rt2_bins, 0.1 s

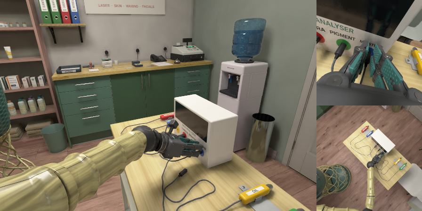R 895 -8 75, 83 34 -44, 37 -93 0, 14. Camera 749 -568 483, 2 93 -37, 100 -3 -3

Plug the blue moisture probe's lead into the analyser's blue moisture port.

0 128 128 128 128 128 128 177
